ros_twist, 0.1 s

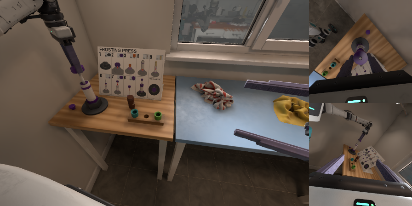R 417 -119 293, 20 97 -15, 90 -12 43, 128. L 501 537 250, 0 1 -100, 42 91 1, 54. Base. Camera 148 28 498, 69 25 -68, 34 -94 0

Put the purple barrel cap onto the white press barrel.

right_twist: {linear: {x: 0.000, y: 0.000, z: 0.000}, angular: {x: 0.00, y: 0.00, z: 0.00}}
right_gripper: {position: 0.128}
left_twist: {linear: {x: -0.002, y: 0.001, z: -0.107}, angular: {x: 0.00, y: 0.00, z: 0.00}}
left_gripper: {position: 0.047}
cmd_vel: {linear: {x: 0.000, y: 0.000}, angular: {z: 0.00}}
